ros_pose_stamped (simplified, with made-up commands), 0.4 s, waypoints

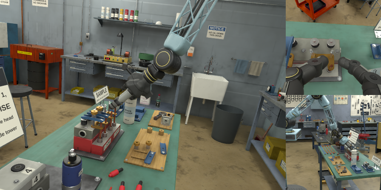R 795 -45 141, 68 6 -73, 16 -98 7, 20, tips 0 -23 176, 30 124 157, 0 20 178, -30 125 157. Camera 392 674 415, 36 -89 -27, -91 -40 12
pose: {position: {x: 0.7955, y: -0.0454, z: 0.1405}, orientation: {x: 0.926, y: 0.087, z: 0.366, w: 0.002}}
gripper: {position: 0.0197}
thumb: {thumb_x: 0.0000, thumb_y: -0.0226, thumb_z: 0.1760}
index: {index_x: 0.0303, index_y: 0.1244, index_z: 0.1571}
middle: {middle_x: 0.0000, middle_y: 0.0204, middle_z: 0.1779}
ring: {ring_x: -0.0303, ring_y: 0.1249, ring_z: 0.1567}

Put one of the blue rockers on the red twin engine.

pose: {position: {x: 0.7671, y: -0.0331, z: 0.1774}, orientation: {x: 0.927, y: 0.204, z: 0.311, w: 0.041}}
gripper: {position: 0.0330}
thumb: {thumb_x: 0.0000, thumb_y: -0.0288, thumb_z: 0.1760}
index: {index_x: 0.0303, index_y: 0.1240, index_z: 0.1575}
middle: {middle_x: 0.0000, middle_y: 0.0266, middle_z: 0.1779}
ring: {ring_x: -0.0303, ring_y: 0.1248, ring_z: 0.1568}
